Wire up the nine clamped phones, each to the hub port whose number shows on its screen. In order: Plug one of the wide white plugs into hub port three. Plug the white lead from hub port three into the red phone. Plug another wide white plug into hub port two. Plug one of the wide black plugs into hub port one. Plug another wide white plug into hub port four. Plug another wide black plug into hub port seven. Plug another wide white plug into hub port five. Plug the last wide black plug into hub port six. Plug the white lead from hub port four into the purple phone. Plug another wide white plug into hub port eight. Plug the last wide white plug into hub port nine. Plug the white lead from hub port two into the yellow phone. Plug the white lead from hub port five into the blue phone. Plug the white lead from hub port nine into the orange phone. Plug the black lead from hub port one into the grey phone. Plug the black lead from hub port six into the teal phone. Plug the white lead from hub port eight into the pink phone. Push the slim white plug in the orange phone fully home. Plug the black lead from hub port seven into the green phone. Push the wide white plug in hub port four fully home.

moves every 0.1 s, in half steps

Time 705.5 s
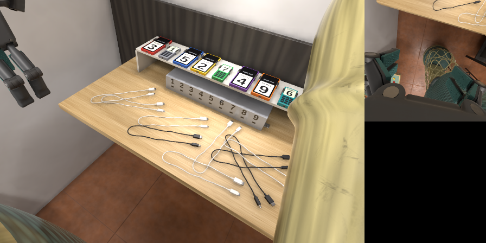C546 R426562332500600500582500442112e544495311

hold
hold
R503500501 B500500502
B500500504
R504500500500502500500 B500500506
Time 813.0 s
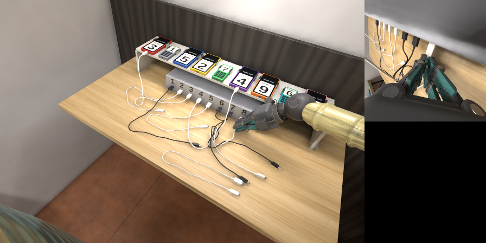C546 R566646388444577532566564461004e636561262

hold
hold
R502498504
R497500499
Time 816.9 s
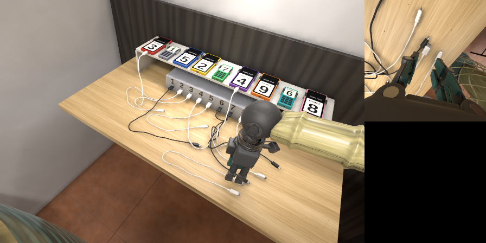C546 R550638332500600500472500404040e637551255

R500518504
R500536506
R500542506
R502540504
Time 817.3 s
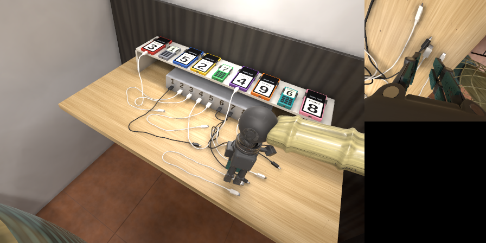C546 R550644333500600500472500404033e636552257

R501534502
R498526501
R498514501
hold
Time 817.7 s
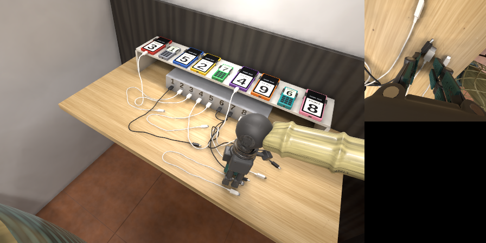C546 R550650334500600500472500404033e636553259

hold
R499502498500500500467
hold
hold
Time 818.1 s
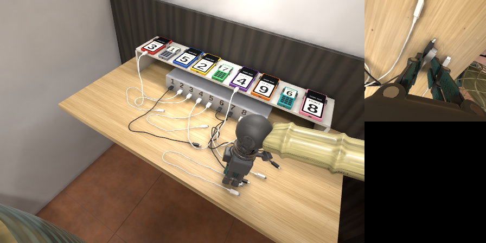C546 R550650334500600500472500404015e636553259

hold
hold
hold
hold
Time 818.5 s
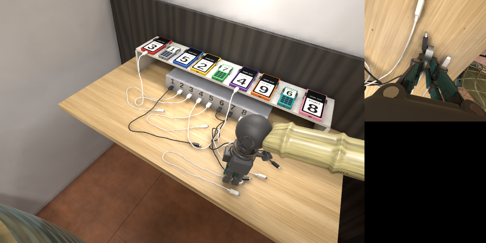C546 R550650334500600500473500404015e636553259

R500498500
R500482500
R501462502498496501500
R507436517500480500500e500488489
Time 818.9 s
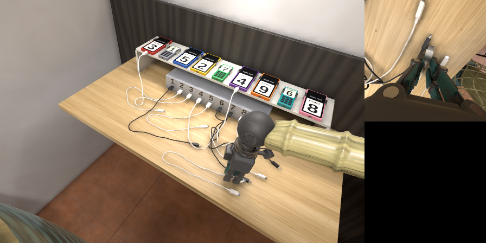C546 R550646334500600500474500404015e636552258

R518422538499462498500e500482496
R528442558499444498500
R536470572500428500500
R540490577500422500500
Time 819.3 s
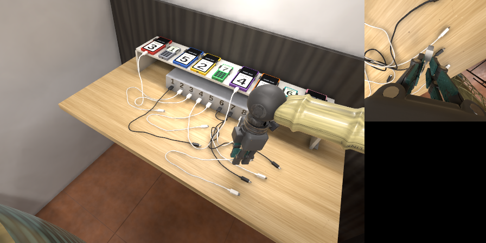C546 R556634345500600500513500401015e636549260

R541502578500420500500
R538506577502420499500
R538510577502422499500
R539520575502432499500e490504539
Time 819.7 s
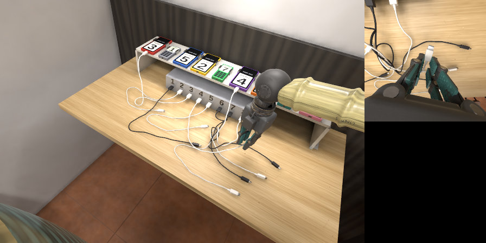C546 R565635362500600499566500425015e633546268

R540530572502444499500
R532536556502466499500
R519534536502486499500
R511524517
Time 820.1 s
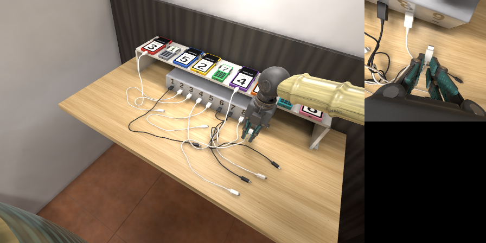C546 R572642374500600499584500446015e631548276

R506512508
hold
hold
hold
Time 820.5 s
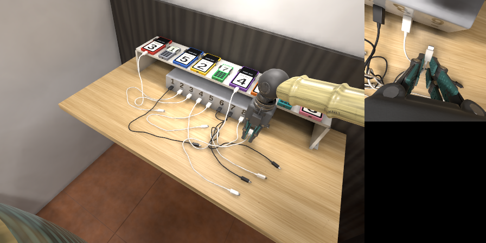C546 R573644375500600500584500446015e630548277

hold
hold
R504500516
R509498533
R511498539
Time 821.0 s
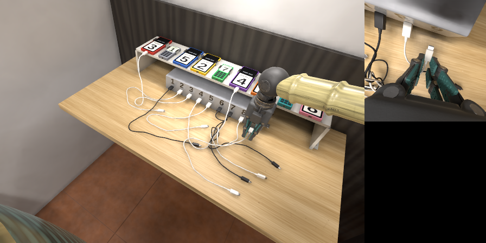C546 R574644378500600500584500446015e629548279

R514500533502500499500
R512500525
R509498518
R506498510
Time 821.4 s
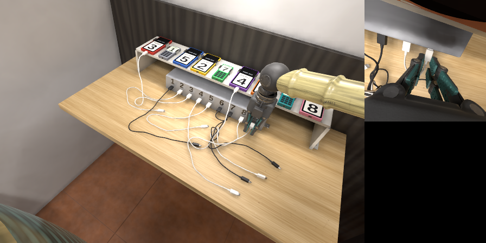C546 R577644384500600500584500446015e628547283

hold
hold
R503498507
R506498510
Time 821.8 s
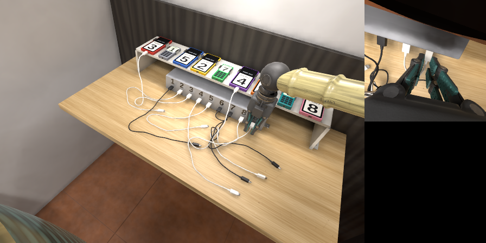C546 R577644384500600500584500446015e628547283

R508498514
R509500516
hold
hold
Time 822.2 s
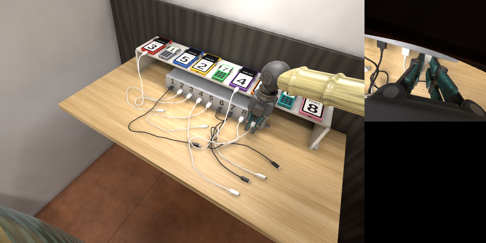C546 R578644386499600499584500446015e627547284

R502500504
R499500498
hold
R497498499
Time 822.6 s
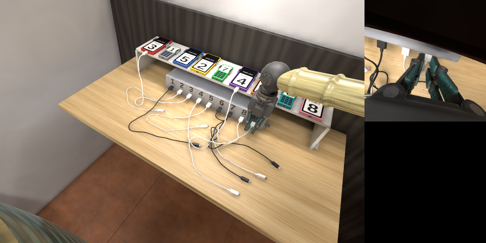C546 R577644385500600500584500446015e628547283

R497498499
hold
R497498499500500500513
hold
hold
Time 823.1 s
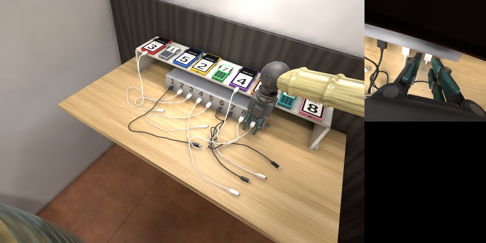C546 R577644385500600500584500446028e628547283

hold
R499496498
R495480493
R489458489500500500512
R481424490500504500500
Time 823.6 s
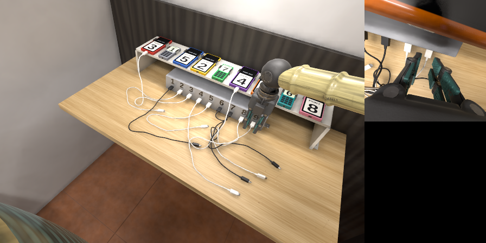C546 R576640384500600501584500446033e628546282

R474396494500506500500e499470487
R464384502500510500500e493464499
R454386510497514499500e485456515
R428410521497522499500e472456542
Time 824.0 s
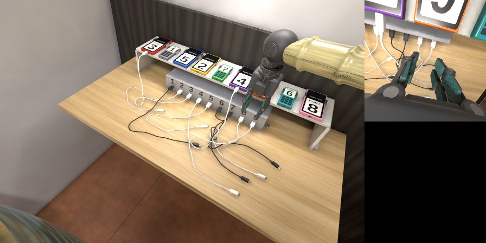C546 R569617384500600501580500440040e627538281

R400444530498530501500
R384480534500536500500
R379498537500538500500
R376508536500538500500
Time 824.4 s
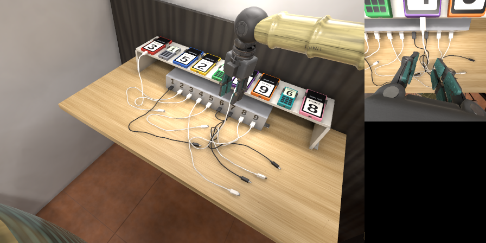C546 R546610392501600500562500422040e617530297

R376510536500538500500
R375510534501540502500e428486588
R375510534501540502500e425490585
R378514535501538502500
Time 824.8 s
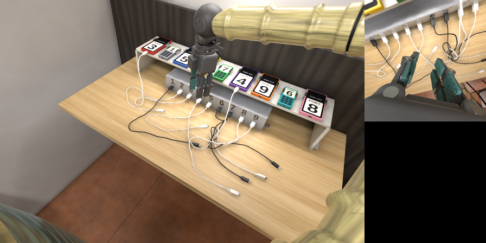C546 R520612399501600500536499407040e601525316

R381518536501538502500
R384534534501538502500
R392554531501534502500
R409574526500528500500
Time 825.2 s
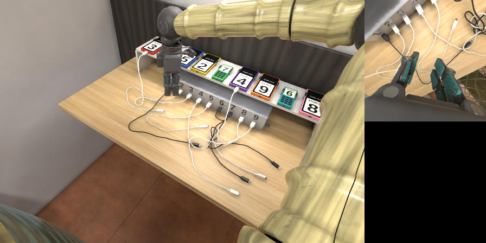C546 R494619407500600499509499400040e582525333

R427588521502524499500
R450580514503516501500
R469560508501510502500
R487536505
